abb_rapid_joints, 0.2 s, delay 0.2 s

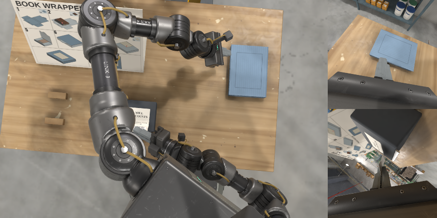R joints 20 -4 -90 104 -17 -33 -27, 125 295 123, -14 93 -33, -54 -36 -76, 0. L joints 69 53 -97 111 -29 -21 -97, 541 208 108, 45 -47 -76, -73 -68 -1, 0. Torso joints 865. Base. Camera 169 208 1270, 6 5 -100, 60 -80 0
T_ROB_R: MoveAbsJ [20.3,-4.5,-89.9,103.8,-17.4,-32.8,-27.3], vmax, fine, tool0;
T_ROB_R: g_MoveTo 0.4;
T_ROB_L: MoveAbsJ [69.2,52.5,-96.6,111.1,-29.0,-21.2,-96.8], vmax, fine, tool0;
T_ROB_L: g_MoveTo 0.0;
Set_torso [864.8];
Set_base [0.0,0.0,0.0];

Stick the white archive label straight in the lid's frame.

T_ROB_R: MoveAbsJ [26.9,-8.3,-87.4,106.3,-22.5,-36.3,-16.9], vmax, fine, tool0;
T_ROB_R: g_MoveTo 0.0;
T_ROB_L: MoveAbsJ [69.2,52.5,-96.6,111.3,-29.1,-21.3,-96.7], vmax, fine, tool0;
T_ROB_L: g_MoveTo 0.3;
Set_base [-0.1,0.0,0.0];
